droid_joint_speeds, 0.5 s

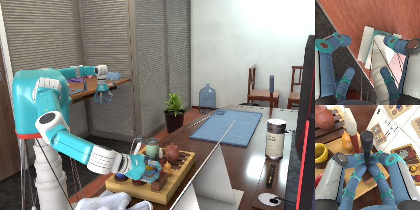R joints 169 143 -148 37 129 -74 50, 319 -804 110, 87 17 -47, -20 -74 -64, 10, tips 0 -12 122, 11 0 122, 0 11 122, -11 0 123. L joints 74 62 -58 120 -89 96 42, 403 223 108, 0 1 -100, 86 -51 0, 68, tips 0 41 123, 41 0 123, 0 -41 123, -41 0 123. Torso joints 331. Base. Camera -12 -1563 564, 40 88 -26, 91 -42 -3

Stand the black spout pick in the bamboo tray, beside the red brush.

[0.00, 0.00, 0.00, 0.00, 0.00, 0.00, 0.00, 0.88, 0.002, -0.021, 0.009, 0.027, -0.006, 0.011, 0.010, 0.030, 0.013, -0.026, -0.004, 0.010, 0.00, 0.00, 0.00, 0.00, 0.00, 0.00, 0.00, 0.46, 0.000, 0.000, 0.000, 0.000, 0.000, 0.000, 0.000, 0.000, 0.000, 0.000, 0.000, 0.000, 0.000, 0.000, 0.000, 0.000]
